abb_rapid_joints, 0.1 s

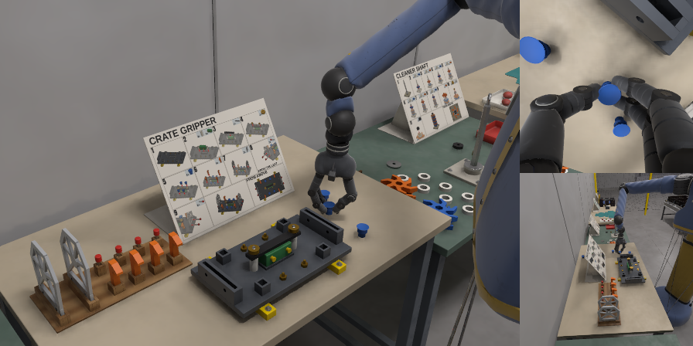R joints 79 75 -115 118 -58 -20 127, 498 -496 45, 2 0 -100, 100 1 2, 12, tips 0 -17 175, 15 16 177, -15 18 177. Torso joints 919. Base. Camera 273 826 919, 27 -82 -50, -95 -32 1
MoveAbsJ [78.6,74.7,-114.8,117.8,-57.9,-20.0,127.5], vmax, fine, tool0;
g_MoveTo 12.0;
Set_thumb [0.0,-17.4,175.1];
Set_index [15.2,16.5,176.9];
Set_middle [-15.2,17.7,177.4];
Set_torso [919.2];
Set_base [0.0,0.0,0.0];

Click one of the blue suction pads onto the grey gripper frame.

MoveAbsJ [81.1,75.0,-116.1,118.7,-58.9,-19.3,128.3], vmax, fine, tool0;
g_MoveTo 0.4;
Set_thumb [0.0,-0.4,167.1];
Set_index [15.2,3.4,171.7];
Set_middle [-15.2,2.7,171.4];
Set_torso [918.4];
Set_base [0.0,-0.1,0.0];
